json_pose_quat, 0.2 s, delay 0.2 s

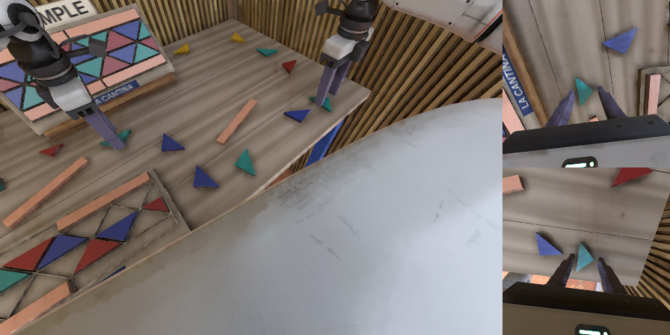R 425 -476 880, 0 0 -100, 19 -98 0, 58. L 590 95 879, 0 0 -100, -99 -13 0, 58. Base. Camera 128 -35 1264, 44 -27 -86, -52 -86 0
{"right": {"position": [0.425, -0.476, 0.880], "rotation": [0.000, -0.995, -0.096, -0.001], "gripper": 0.058}, "left": {"position": [0.590, 0.095, 0.879], "rotation": [0.002, -0.751, 0.661, 0.000], "gripper": 0.058}, "base": [0.000, 0.000, 0.000]}

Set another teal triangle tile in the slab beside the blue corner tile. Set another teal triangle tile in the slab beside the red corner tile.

{"right": {"position": [0.426, -0.476, 0.871], "rotation": [0.000, -0.995, -0.100, -0.001], "gripper": 0.018}, "left": {"position": [0.590, 0.096, 0.870], "rotation": [0.002, -0.754, 0.657, 0.001], "gripper": 0.018}}
